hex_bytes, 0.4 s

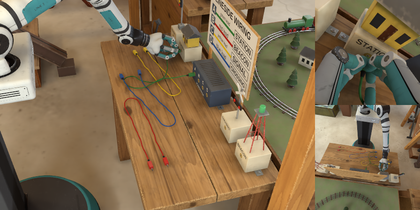R 83 947 1511, 89 42 18, 5 31 -95, 7, tips 0 -11 140, 3 -2 137, 6 7 140, -2 13 141, -11 -10 142. Base. Camera 997, 0 65 76, 100 0 0

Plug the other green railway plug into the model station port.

8217F3850800800800EDA80080E7F97F38027F780080080080E8007F8800800800800800800
